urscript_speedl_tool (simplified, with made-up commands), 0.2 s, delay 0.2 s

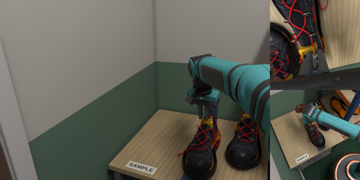R 246 463 851, 11 98 18, -85 0 53, 13. Camera 615, -2 36 93, 100 7 0

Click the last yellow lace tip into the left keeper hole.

speedl(in_tool([0.015, 0.000, -0.003, 0.01, -0.92, 0.00]), a=5)
rq_move(224)
